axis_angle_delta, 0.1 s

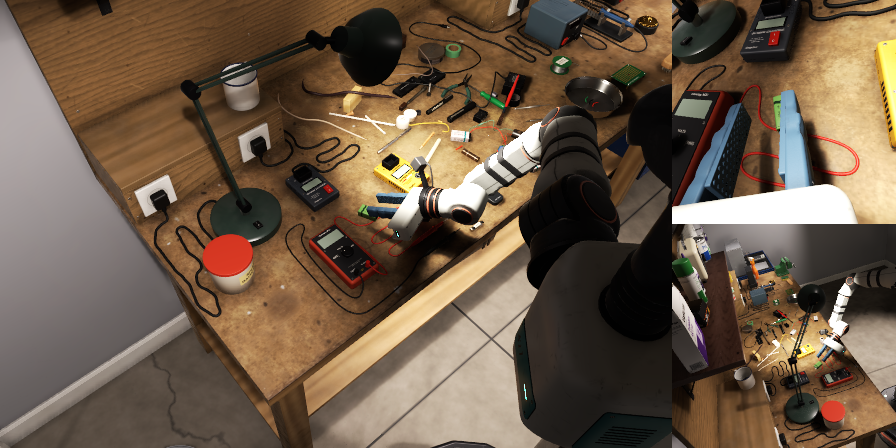R 307 -523 61, 83 -36 -42, -41 -91 -3, 35. Camera 313 305 1011, 7 -62 -78, -100 -10 -2

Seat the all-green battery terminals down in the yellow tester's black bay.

position: -1.7 -0.1 -0.8; rotation: -0.45 0.77 0.45 1.8
